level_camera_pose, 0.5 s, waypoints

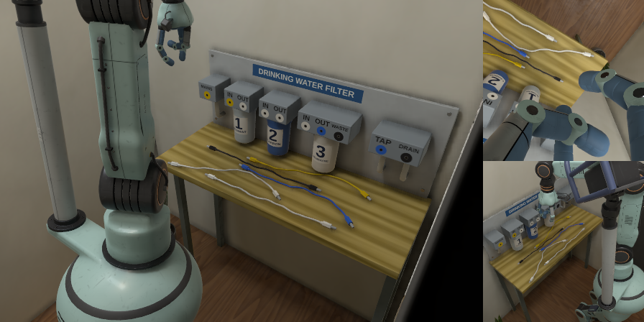R -173 362 990, 0 100 0, -82 0 57, 36, tips 0 28 103, 21 12 147, -22 12 147. Base. Camera 821, -1 58 81, 100 1 0
R457590497500600500418500557036t500500500i500500500m500500500 B500500500

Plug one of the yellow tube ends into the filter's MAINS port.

R457620498500600500418500557036t500500499
